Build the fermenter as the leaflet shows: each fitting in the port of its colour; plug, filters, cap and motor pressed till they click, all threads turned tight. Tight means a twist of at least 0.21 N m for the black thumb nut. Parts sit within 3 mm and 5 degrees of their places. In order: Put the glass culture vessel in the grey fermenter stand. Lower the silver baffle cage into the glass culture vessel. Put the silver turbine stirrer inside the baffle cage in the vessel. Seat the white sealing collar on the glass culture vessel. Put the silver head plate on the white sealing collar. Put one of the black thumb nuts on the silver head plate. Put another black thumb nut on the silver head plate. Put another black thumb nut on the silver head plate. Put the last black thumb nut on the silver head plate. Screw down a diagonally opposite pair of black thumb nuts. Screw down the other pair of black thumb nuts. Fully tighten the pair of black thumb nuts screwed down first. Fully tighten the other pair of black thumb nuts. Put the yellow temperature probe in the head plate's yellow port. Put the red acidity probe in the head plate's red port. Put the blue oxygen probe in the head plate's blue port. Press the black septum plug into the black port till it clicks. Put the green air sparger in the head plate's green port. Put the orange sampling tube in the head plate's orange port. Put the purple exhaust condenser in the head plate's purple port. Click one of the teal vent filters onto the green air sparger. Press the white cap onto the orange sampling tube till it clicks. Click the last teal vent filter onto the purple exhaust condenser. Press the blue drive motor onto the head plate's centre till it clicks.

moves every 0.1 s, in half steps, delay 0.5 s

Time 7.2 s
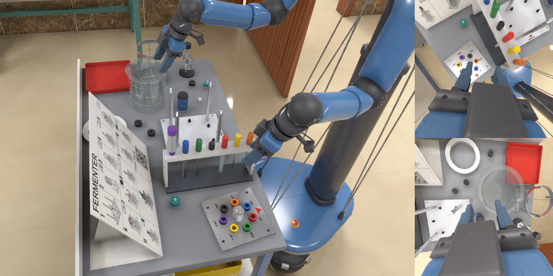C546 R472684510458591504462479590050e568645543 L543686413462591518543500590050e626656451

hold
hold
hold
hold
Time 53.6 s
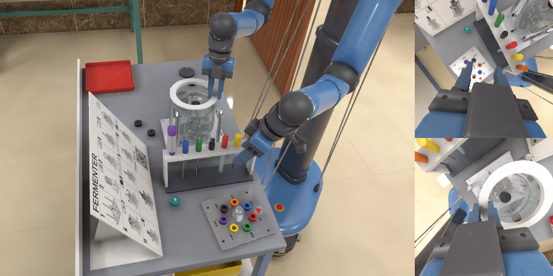C546 R522690477498599485401500512020e557654555 L537683411462591519545500590050e607652460

R497524497
R497524500
R499518501
hold
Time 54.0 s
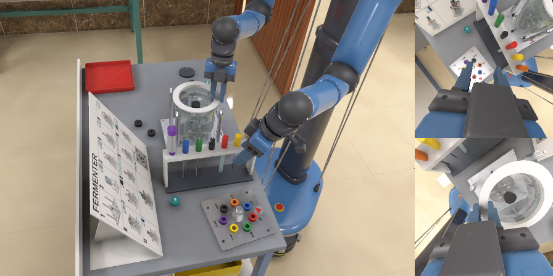C546 R522692477499599485401500512020e557654555 L537683411462591519545500590050e607652460

hold
R500504500
hold
R500502500500500500514
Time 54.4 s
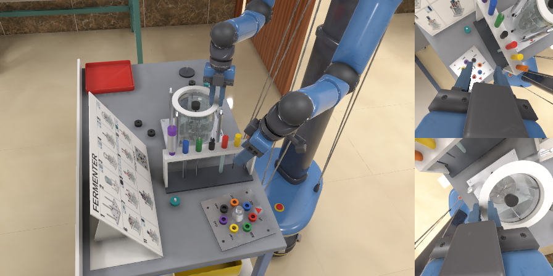C546 R522696477499599484401501512020e557654556 L537683411462591519545500590050e607652460

hold
hold
hold
hold
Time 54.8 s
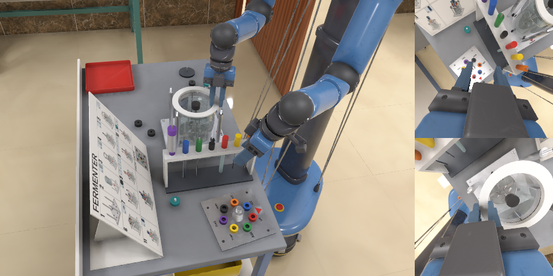C546 R522697477498599484401500512020e558654556 L537683411462591519545500590050e607652460

hold
R499476504497500500516 L507506496498492496500
R493454513 L514514491497482494500
R478452529497502500500 L521520489497472492500
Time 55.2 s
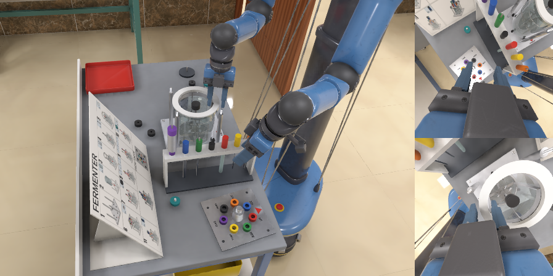C546 R522697477499599484401501512034e558654557 L537683411462591519545500590050e607652460

R462464546494504500500 L525524488498466490500
R447478562492506503500 L526528487497464489500
R436488571490506502500 L526528487497464489500
R433494574490506502500 L528526488498464490500
R433498574492506503500 L529526486498464490500
